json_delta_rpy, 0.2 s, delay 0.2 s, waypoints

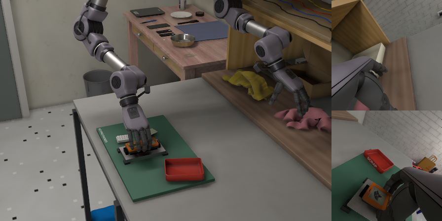R 365 -431 52, 3 7 -100, 94 -35 0, 45, tips 15 17 124, 23 77 125, 5 76 125, -13 76 122, -33 72 109. L 642 -2 141, 1 -1 -100, -99 -14 -1, 96, tips 15 12 123, 26 -105 124, 5 -106 125, -16 -106 122, -40 -102 103. Base. Camera 1384 -1250 890, -65 59 -48, 68 74 -1

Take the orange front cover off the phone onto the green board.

{"right": {"position": {"x": -0.1, "y": -0.3, "z": 3.8}, "grip": 0.27, "thumb": {"thumb_x": 4.9, "thumb_y": 45.4, "thumb_z": -17.1}, "index": {"index_x": -2.1, "index_y": -26.0, "index_z": -6.1}, "middle": {"middle_x": 0.0, "middle_y": -14.0, "middle_z": -3.3}, "ring": {"ring_x": 0.0, "ring_y": -6.8, "ring_z": -1.3}, "little": {"little_x": 0.0, "little_y": -1.8, "little_z": 0.0}}, "left": {"position": {"x": -0.2, "y": 0.1, "z": -0.1}}, "base": {"forward": 0.1, "left": -0.2, "turn_left": 0.0}}
